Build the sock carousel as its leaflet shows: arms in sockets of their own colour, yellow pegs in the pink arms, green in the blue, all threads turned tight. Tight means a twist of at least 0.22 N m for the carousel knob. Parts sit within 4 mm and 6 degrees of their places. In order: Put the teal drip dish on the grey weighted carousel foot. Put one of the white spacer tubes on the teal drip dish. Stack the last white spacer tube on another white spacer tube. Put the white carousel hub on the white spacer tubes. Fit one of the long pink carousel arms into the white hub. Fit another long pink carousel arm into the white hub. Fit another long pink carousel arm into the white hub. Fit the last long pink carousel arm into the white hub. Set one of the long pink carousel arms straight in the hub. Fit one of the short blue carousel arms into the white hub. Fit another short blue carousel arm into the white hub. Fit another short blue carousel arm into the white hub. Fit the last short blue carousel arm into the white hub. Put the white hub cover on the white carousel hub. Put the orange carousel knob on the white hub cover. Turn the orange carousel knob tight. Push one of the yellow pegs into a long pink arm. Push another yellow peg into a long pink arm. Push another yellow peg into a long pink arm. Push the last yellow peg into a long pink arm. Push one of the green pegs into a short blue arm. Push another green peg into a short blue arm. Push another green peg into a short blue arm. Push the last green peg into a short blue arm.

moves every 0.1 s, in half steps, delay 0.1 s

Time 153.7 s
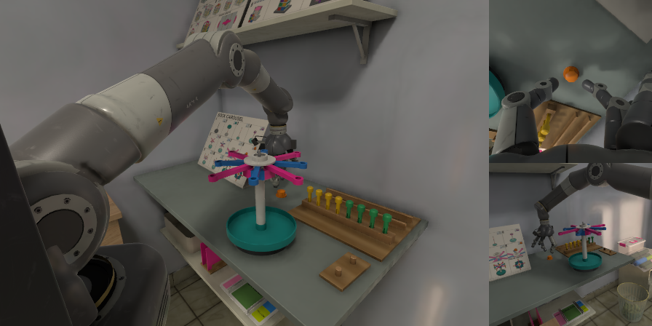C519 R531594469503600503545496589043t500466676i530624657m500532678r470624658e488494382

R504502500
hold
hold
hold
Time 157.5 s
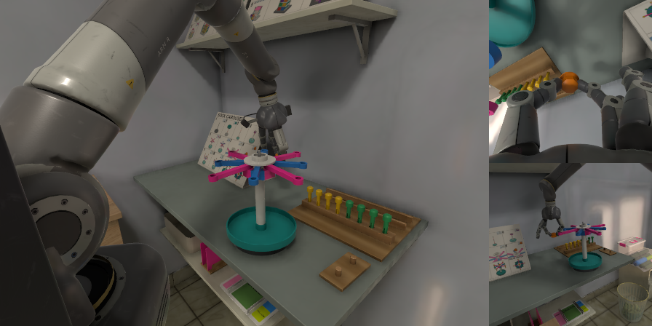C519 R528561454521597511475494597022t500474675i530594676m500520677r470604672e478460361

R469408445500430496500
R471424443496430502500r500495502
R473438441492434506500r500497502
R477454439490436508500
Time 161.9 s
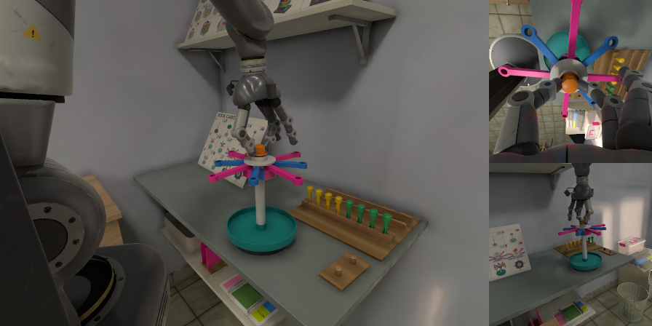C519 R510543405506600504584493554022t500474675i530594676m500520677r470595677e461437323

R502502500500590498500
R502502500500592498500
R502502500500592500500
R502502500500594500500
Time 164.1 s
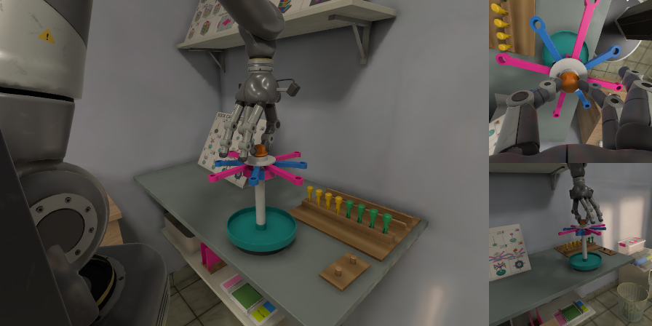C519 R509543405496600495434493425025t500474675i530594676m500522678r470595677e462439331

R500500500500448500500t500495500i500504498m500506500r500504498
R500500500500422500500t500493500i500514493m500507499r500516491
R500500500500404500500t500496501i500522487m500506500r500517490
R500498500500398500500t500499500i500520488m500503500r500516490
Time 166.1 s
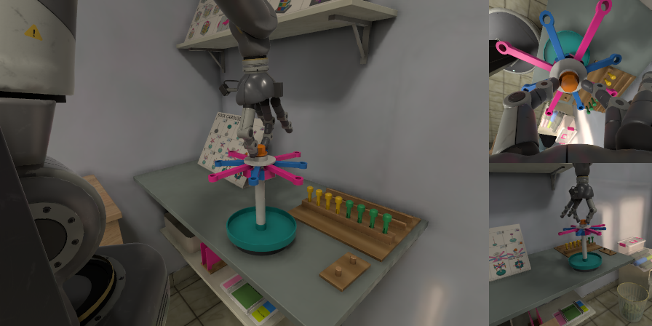C519 R510542406503600506545494589040t500467676i530624657m500530678r470623658e462437322

R500500500500410500500
R502500500500410500500
R500500500500410500500e518504500
R500500500500410500500
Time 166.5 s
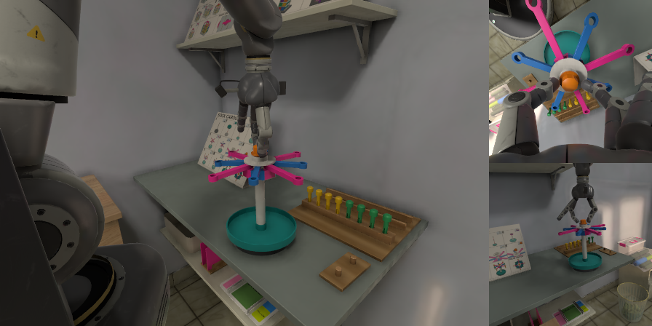C519 R510542406499600506476494597040t500467676i530624657m500530678r470623658e463437323

R502500500500408500500
R500500500498406500500
R498500500498406500500
R500500500500408500500
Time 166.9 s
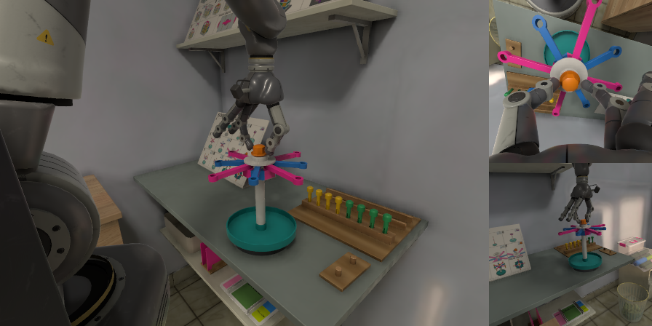C519 R509542405495600503418494557040t500467676i530624657m500530678r470623658e467438323

R500500500500414500500
R500500500500422498500
R500500500500446498500
hold
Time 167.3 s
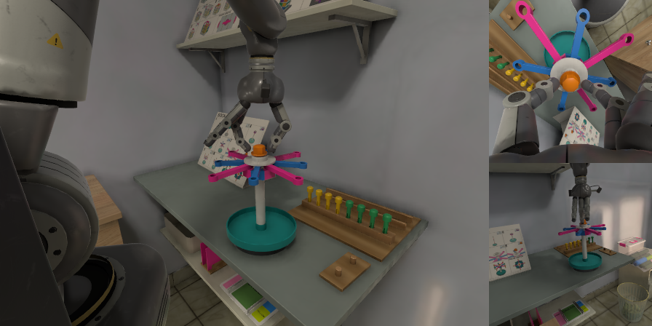C519 R510542405495600500400495494040t500467676i530624657m500530678r470623658e469439324

hold
R500500500500500500500r500501499
Rt500504500m500496500
hold
Rt500504500m500496500r500502498
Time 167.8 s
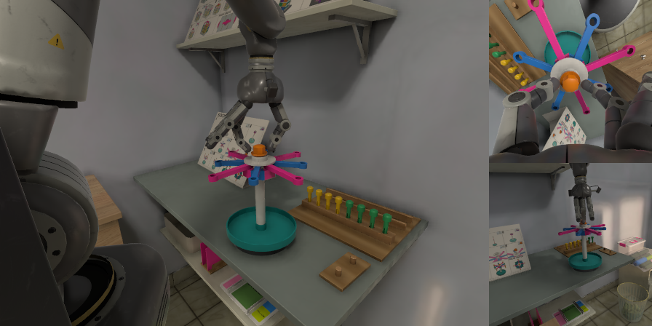C519 R510542405495600499401495484038t500468676i530624657m500530678r470623659e469439324

Rt500504500m500496500
Rt500504500m500496500
Rt500504500m500496500
Rt500504499m500493498r500502498
Rt500514495i500495504m500477491r500499501
Rt500524490i500493506m500464483r500495504
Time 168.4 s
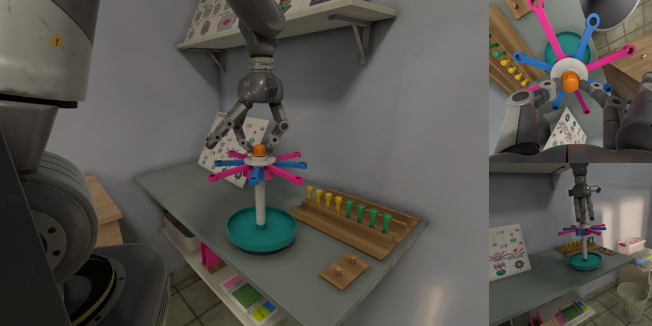C519 R510542405495600499401495484028t500473676i530624657m500524678r470622659e469439324

Rt500526489i500492506m500462481r500492506
R500498500500516500500t500526489i500492506m500461481r500491507
R500496500500542500500i500492506r500492506
R500496500500566500500i500492505r500492505
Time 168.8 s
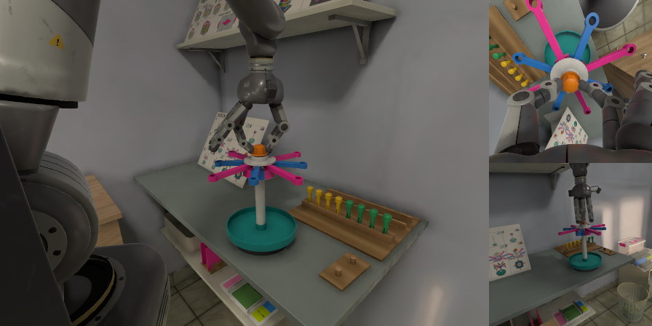C519 R510543405495600499401495489023t500476675i530615664m500522677r470614666e469439324

R500498498500584500500i500492505r500496503
R500498498500592500500i500492505r500496502
R500498500500594500500i500492505r500496502
R500498500500594500500i500492505r500498501
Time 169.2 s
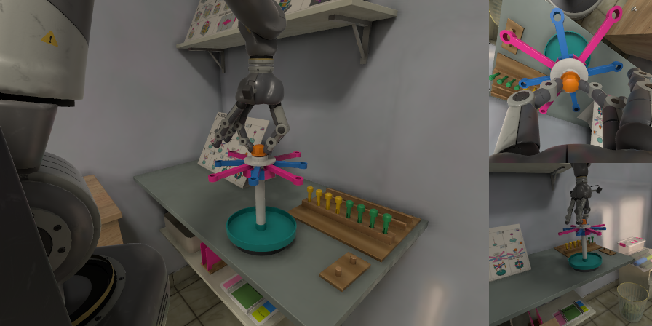C519 R510543405496600502412495548023t500476675i530606671m500522677r470607671e467438324

R498498500500592500500i500494503r500496502
R498498500500590500500
R498498500500590500500
R498498500500590500500i500498501r500496502
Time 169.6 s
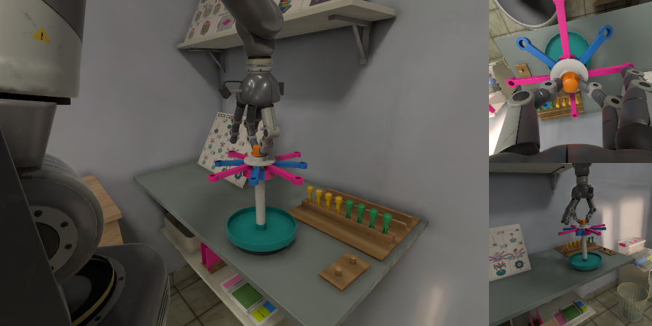C519 R509543405498600504465495594023t500475675i530597675m500522677r470602673e464438323

R498498500500590500500
R498498500500590500500
R498500500500590500500i500498500r500497501e500498498
R498500500500590500500
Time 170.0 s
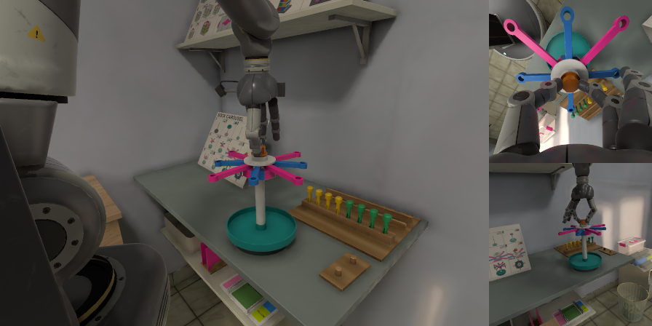C519 R509543405501600504534495594023t500475675i530596676m500522677r470599675e462437323

R498498500500590500500
R498498502500592500500r500498501
R500500502500592500500
R500498502500594500500
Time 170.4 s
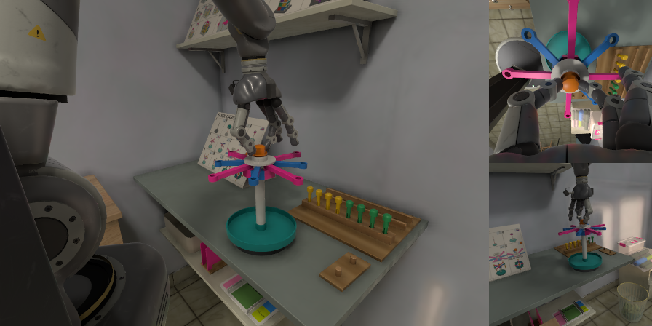C519 R509543405504600502587495549023t500475675i530594676m500522677r470596676e462437323

R500498502500594500500
R500500502500594500500
R500498502500596500500
R500498502500598500500
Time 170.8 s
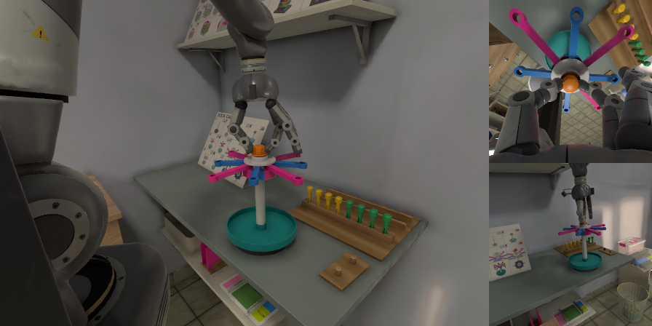C519 R509543405504600499598496478023t500476675i530594676m500522677r470595676e461438326

R500500502500598500500
R500498502500598500500
R500498500500600500500
R502500500500602500500
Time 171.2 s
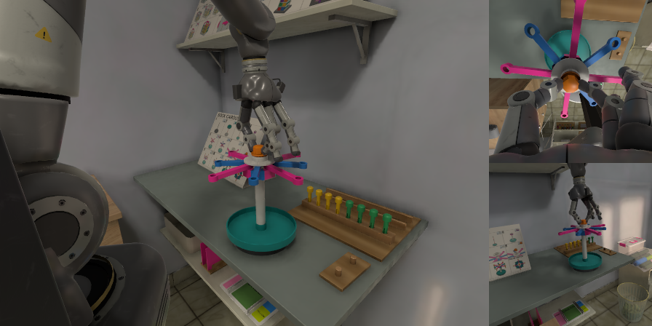C519 R509543405503600496555495417023t500476675i530594676m500522677r470595676e461438328

R502500500500602500500e506504506
R502498500500602500500
R502498500500600500500
R500500500500586500500
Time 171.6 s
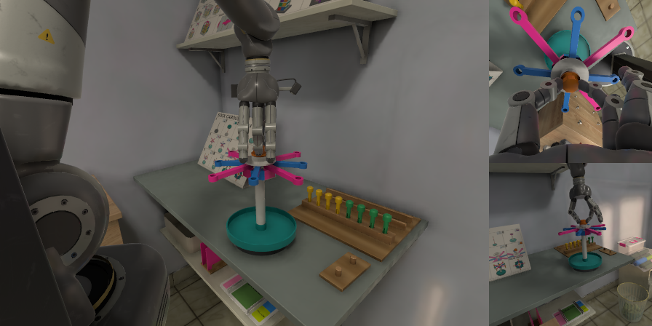C519 R509543405499600495480495402023t500476675i530594676m500522677r470595676e462439330

R500498500500566500500
R500498500500534500500
hold
hold
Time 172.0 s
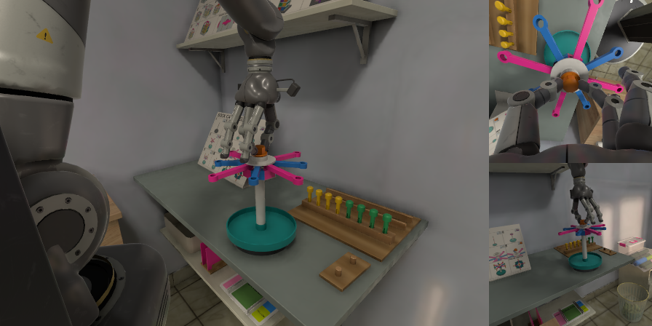C519 R509543405497600496435495424023t500476675i530594676m500522677r470595677e461439330

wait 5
R500496500t500517494m500474489
Rt500504499m500493498
R500494500t500499500m500501500
R500494500500496500500t500498500m500502500
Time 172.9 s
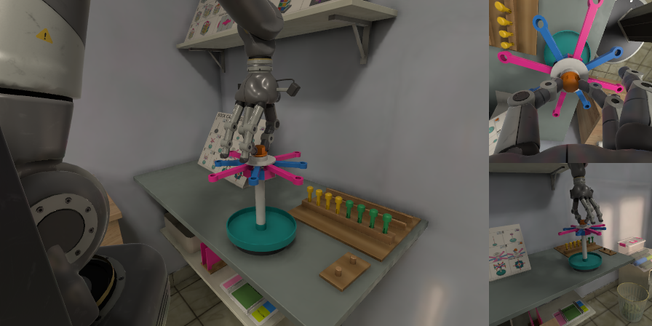C519 R510543405497600496436495424024t500475675i530594676m500523678r470595677e461439330

R500496500500476500500t500497499m500502499
R498498500500450500500t500495499i500504498m500504499r500504498
R498500500500424500500t500494500i500517491m500505500r500516491
R500500500500406500500t500496501i500520489r500519489
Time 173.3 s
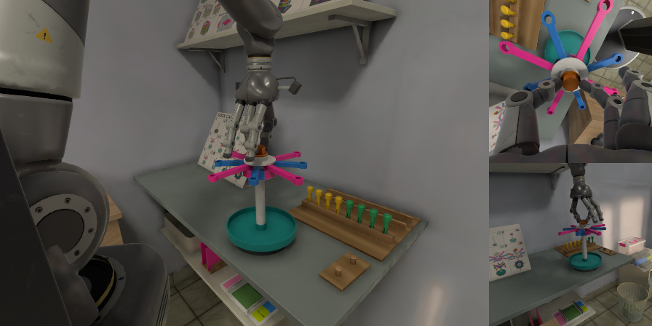C519 R509542406498600496452495412032t500471675i530595676m500527677r470595676e461439330

R500500500500398500500i500516490m500502501r500519488
R500500498500398500500i500513491r500514490
R498500500500400500500i500510492r500510492
R500500500500400500500i500508494r500506495
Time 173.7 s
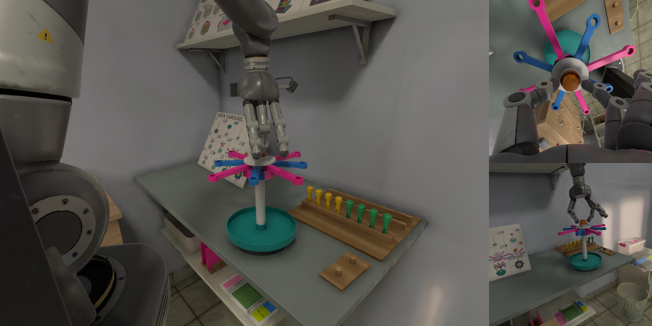C519 R509542405501600495526495404040t500467676i530616664m500531678r470618663e461439329

R500500500500400500500r500504497
R500500498500402500500i500502498
R498500498500402500500e506496486
R498498500500402500500
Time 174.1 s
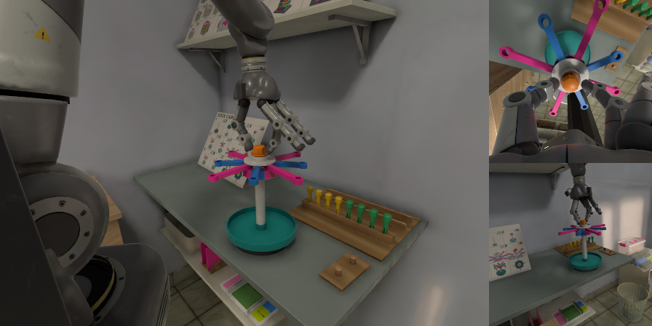C519 R509542405504600497586495449040t500467676i530624658m500531678r470624657e461438327

R502498500500404500500r500501498
R498500498500406500500
R498500498500408500500r500503497
R502500498500410500500r500503497
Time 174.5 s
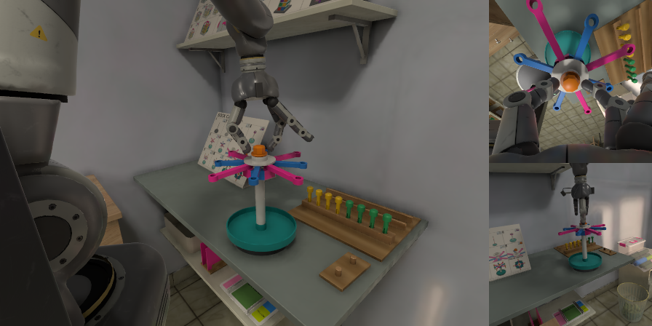C519 R509542405505600501597495522040t500467676i530624657m500531678r470621660e461437324

R502500500500412502500r500503497
R500500500500412502500r500503497
R500500500500412500500r500503497
R500500500500412500500r500503497
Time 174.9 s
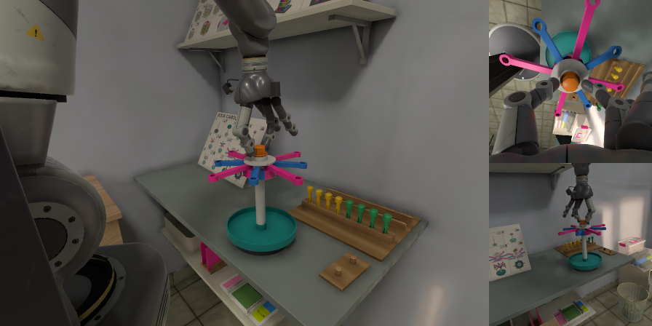C519 R509542405502600504560495580040t500467676i530624657m500531678r470619662e462437323

R500500500500412500500
R502500500500412500500r500503497
R502500500500410500500r500503497
R502500500500412500500r500503497
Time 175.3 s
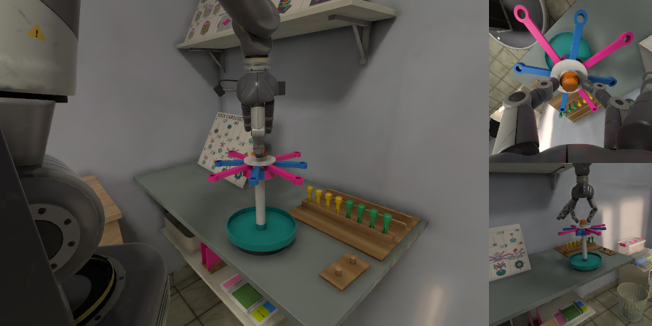C519 R509542405500600505496495600040t500467676i530624657m500531678r470618663e463437323

R500500500500412500500r500504496
R500500500500408500500
R500500500500408500500r500506495e518504500
R500500500500408500500
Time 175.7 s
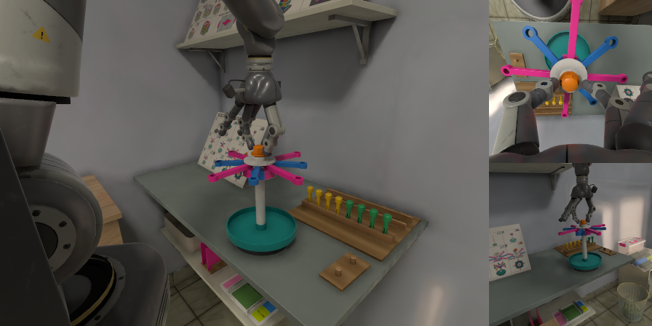C519 R509542405497600504432495573040t500467676i530624657m500531678r470615665e465438323

R502500500500408500500
R500500502500416500500r500505496
R500500500500428500500r500505496
R500500500500454500500r500505496
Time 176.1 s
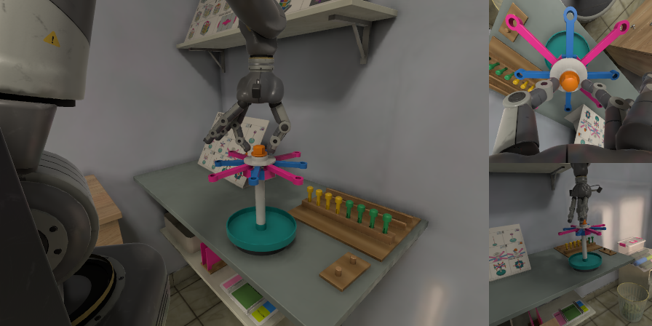C519 R509542405495600501401495512040t500467676i530624657m500531678r470619662e469439324

Rr500504496
hold
hold
Rt500502500m500497500
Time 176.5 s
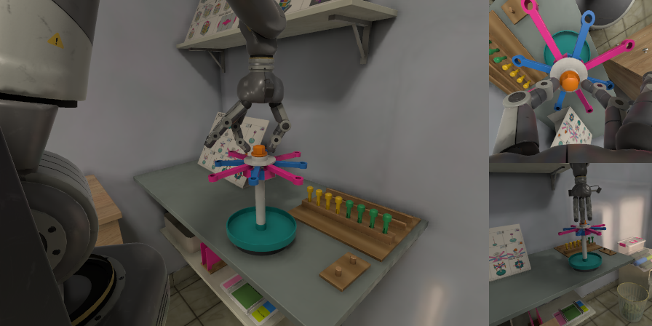C519 R509542405495600500400495492040t500467676i530624657m500531678r470623658e469439324

R500500500500500500500t500505500m500494500
hold
Rt500505500m500494500
Rt500505500m500494500
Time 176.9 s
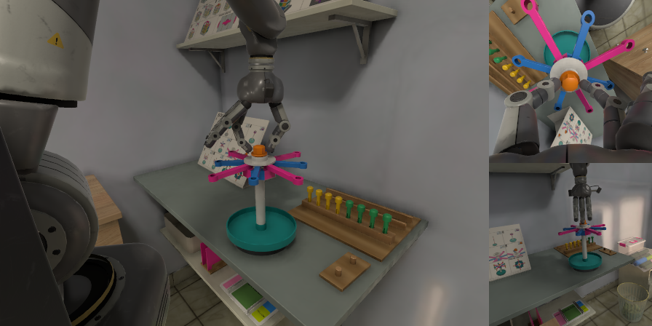C519 R509542405495600500400495492032t500471676i530624657m500526678r470624657e469439324

Rt500499500m500498500
Rt500508497i500498502m500487495r500498502
Rt500518493i500495505m500472488r500494505
R500498500500502500500t500528488i500493506m500460479r500493506
R500498498500520500500i500492506r500492506
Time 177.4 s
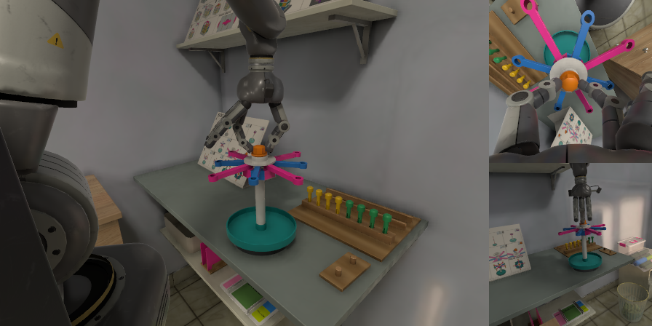C519 R509542405495600500400495492026t500473675i530623658m500522678r470622659e469439324

R500498498500546500500i500492506m500461480r500492506
R500496498500568500500i500492506r500492506
R500496498500584500500i500492505r500492505
R498498498500592500500i500492505r500492505
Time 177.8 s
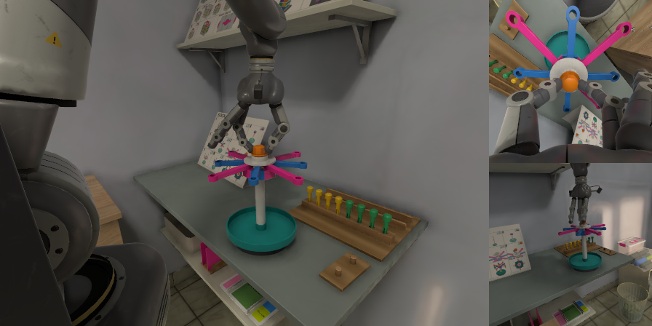C519 R509543406495600501403495524024t500474675i530613666m500522678r470613666e468439324

R498498498500594500500i500492505r500492505
R498498498500594500500i500492505r500492505
R498498498500592500500i500492504r500492504
R498498498500590500500
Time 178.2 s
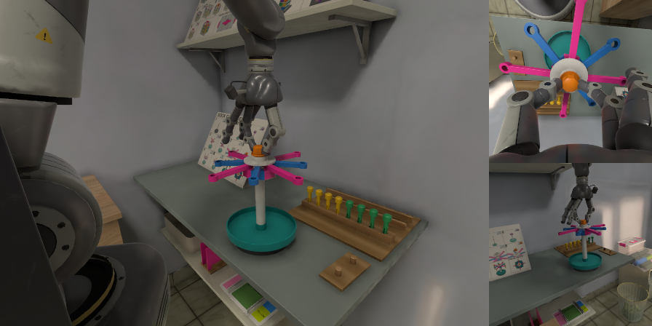C519 R510543405497600504442495582024t500474675i530603673m500522678r470603673e465438323

R498498498500590500500i500497501r500496502
R496498500500590500500i500497501r500497501
R496498500500590498500
R498498500500590498500
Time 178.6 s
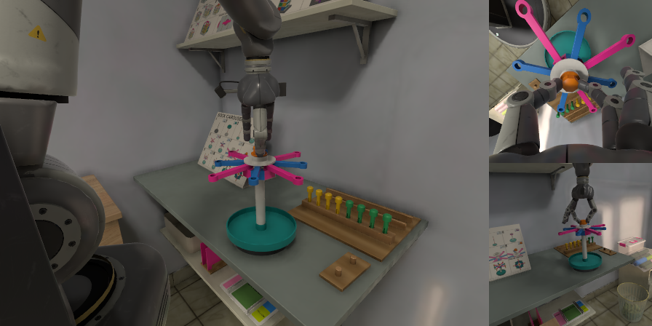C519 R510543405500600505509495600024t500475675i530597675m500522678r470596676e463437323

R496498500500588500500
R496498500500590500500
R498498500500590500500
R498498500500590500500e504502502
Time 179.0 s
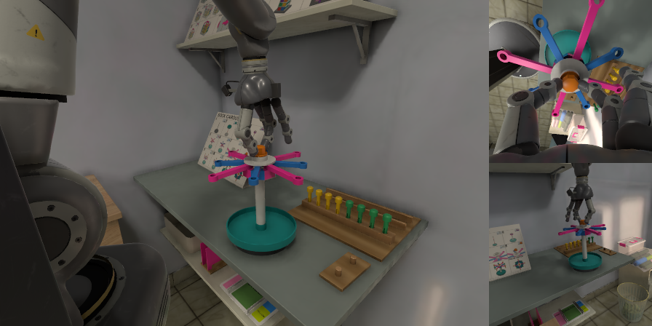C519 R510543405504600503570495571024t500475675i530595676m500522678r470595676e461437323

R498498500500592500500
R498498500500594500500
R498498502500592500500
R498498502500592500500
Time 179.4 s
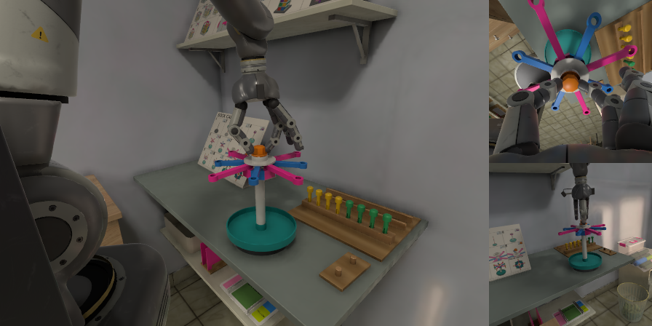C519 R509543405505600500600495508024t500475675i530595676m500522678r470595676e462438325

R498498500500596498500
R500498500500598498500
R500498500500598500500
R500498500500600500500
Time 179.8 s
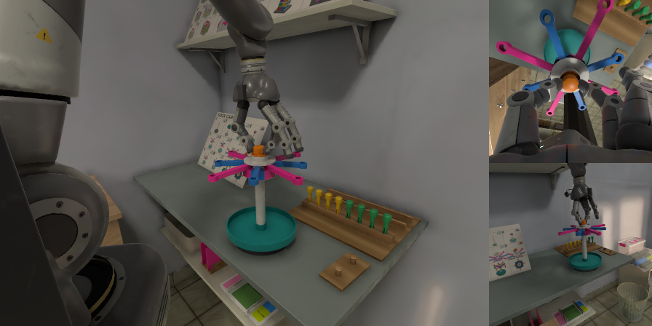C519 R509543405504600496579494438024t500475675i530595676m500522678r470595676e461438327

R500498500500602500500
R500498500500602500500
R500498500500600498500
R500498500500602498500
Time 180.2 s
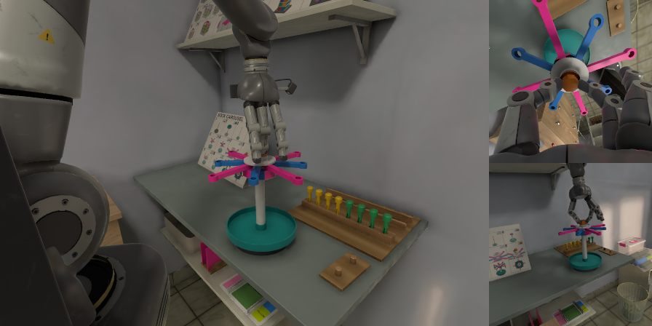C519 R509543405500600494512494401024t500475675i530595676m500522678r470595676e462439330

R500498500500594500500
R500498500500580500500e504500498
R500498498500556500500
R500498498500524500500
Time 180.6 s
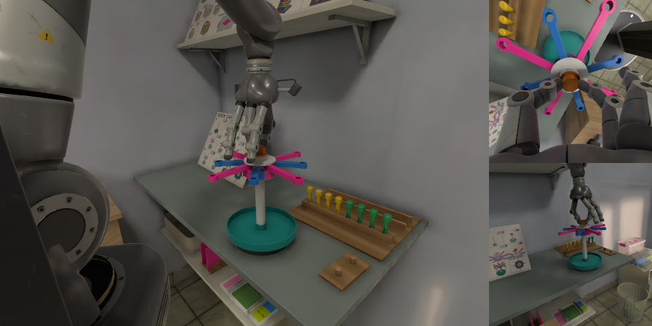C519 R509543405497600495444494417024t500475675i530595676m500522678r470595676e462439331

hold
hold
Rt500519493m500469486
R500496498t500507498m500489496
R500494498t500499500m500501500
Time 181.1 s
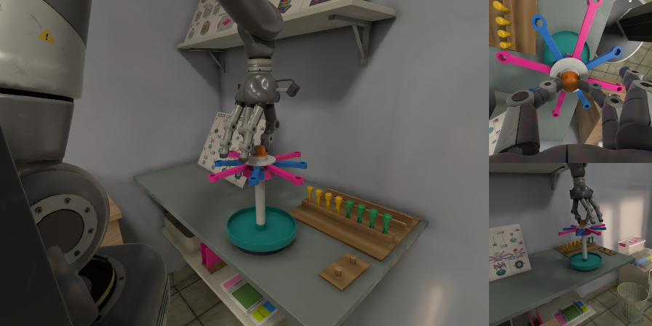C519 R509543405496600496436494424024t500474675i530595676m500522678r470595676e462439331

R500494500500496500500t500498500m500502500
R500496500500476500500t500498500m500502500
R500498500500450500500t500497500m500503500
R500500500500424500500t500495500i500514493m500506500r500514493
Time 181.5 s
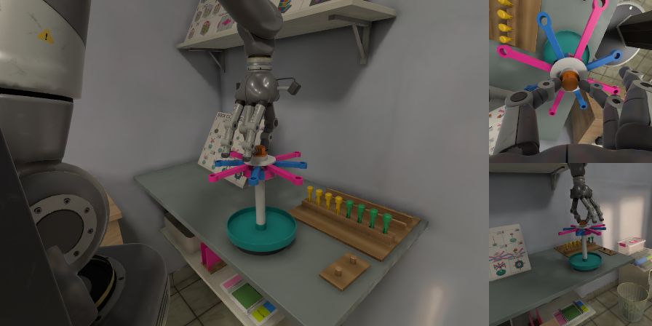C519 R509542405497600495446494416031t500471675i530595676m500525678r470595676e462439330

R498500500500406500500i500520489r500517491
R498500498500398500500t500498500i500519488m500503500r500516490
R498500500500398500500i500514489r500516489
R500500500500398500500i500511492r500513491
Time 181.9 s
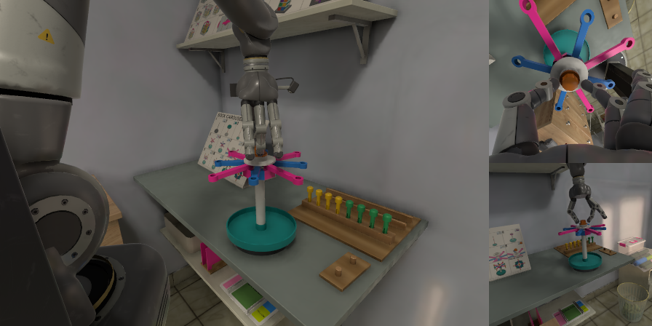C519 R509542405501600494516494401040t500467675i530615665m500530678r470612666e462439329

R500500500500398502500i500508494r500509493
R500500498500400502500
R500500498500402500500i500501499r500503497
R500500500500404500500
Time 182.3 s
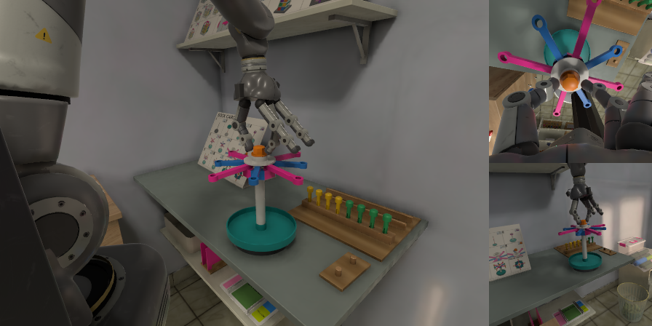C519 R509542405504600496581495442040t500467675i530625657m500530678r470622659e461438327

R500500500500406500500i500500499
R500500500500408500500i500504497
R500500498500408502500i500503497
R502500500500408502500i500503497
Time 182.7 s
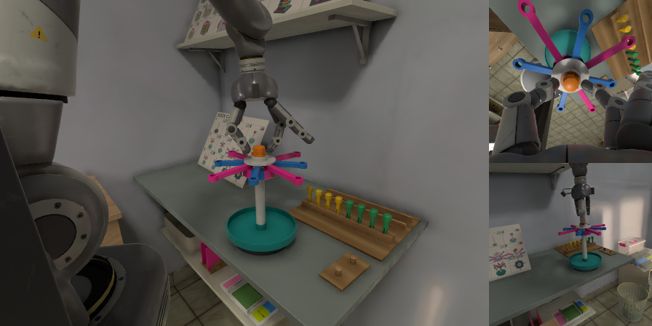C519 R509543405505600500599495511040t500467675i530623659m500530678r470622659e461438325

R500500500500408500500
R500500500500410500500
R500498500500412500500
R502500500500412500500e512500492
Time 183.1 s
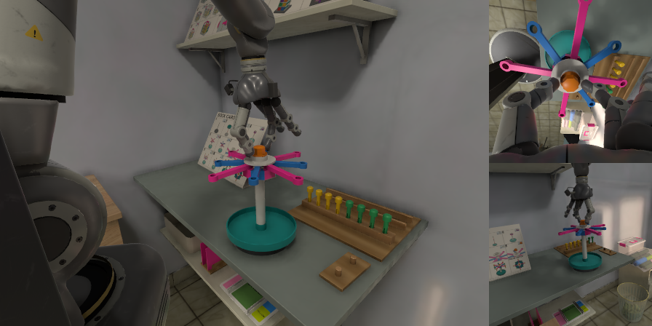C519 R509543405504600503568495574040t500467675i530624657m500530678r470622659e461437323

R500500500500412502500
R502500498500410502500
R500500500500410500500
R500500500500412500500
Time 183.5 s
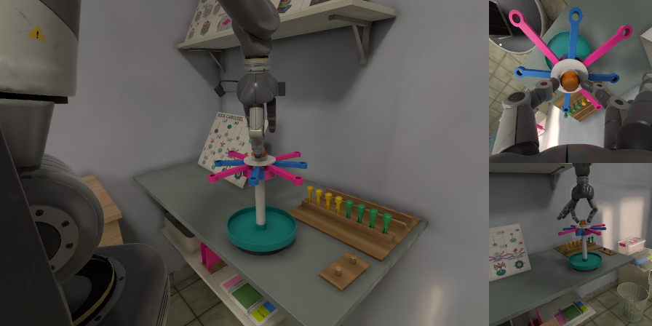C519 R509543405500600505504495600040t500467675i530624657m500530678r470622659e463437322

R500500500500412500500r500504496
R500500500500410500500
R500500500500410500500
R500500502500408500500
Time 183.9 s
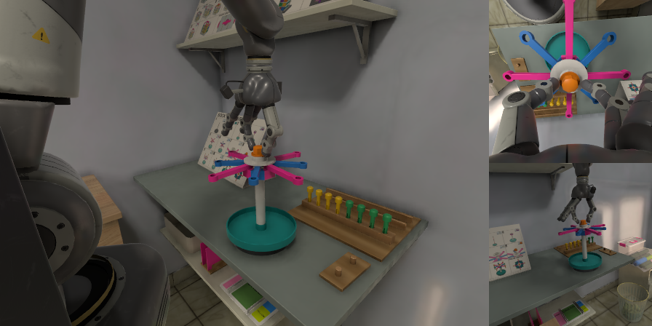C519 R509543405497600504439495579040t500467675i530624657m500530678r470622659e465438322

R500500502498408500500
R500500500498408500500
R500500500500414500500
R500500500500426500500
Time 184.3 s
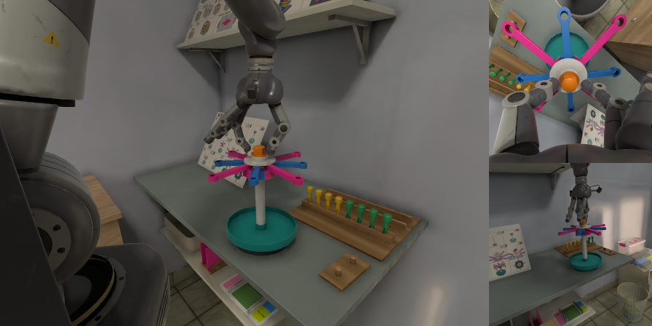C519 R509543405495600501402495520040t500467675i530624657m500530678r470622659e468439324

R500500500500452500500
R500500500500482500500
hold
hold
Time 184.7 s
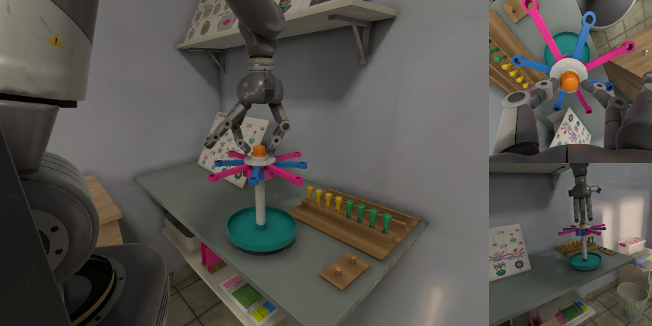C519 R509543405495600499401495490040t500467675i530624657m500530678r470622659e469439324

Rt500504501m500495500r500502498
hold
Rt500504500m500495500
Rt500505500m500495500r500503497
Rt500506500m500495500
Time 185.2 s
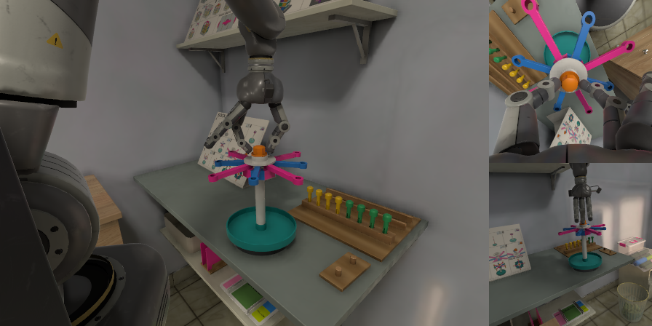C519 R509542405495600499401495491032t500470676i530624657m500526678r470621660e469439324

Rt500501500m500495500
Rt500507497i500499501m500489496r500503497
Rt500517494i500493506m500474489r500500499
Rt500527489m500462480r500496503
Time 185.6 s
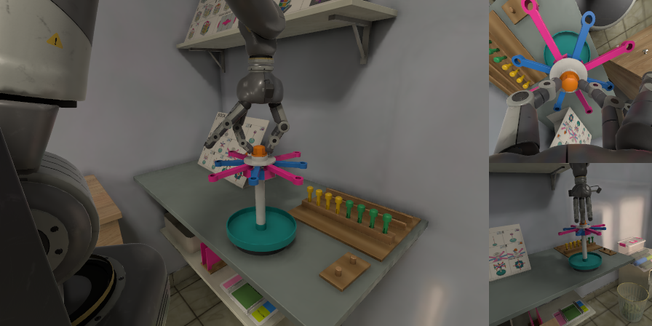C519 R509543405495600499401495491026t500472676i530624658m500522678r470620661e469439324

Rt500527488i500492506m500461479r500494505
R500498500500506500500t500528488i500492506m500460479r500495504
R500498500500530500500i500492506r500497502
R498498500500556500500i500492505r500497502
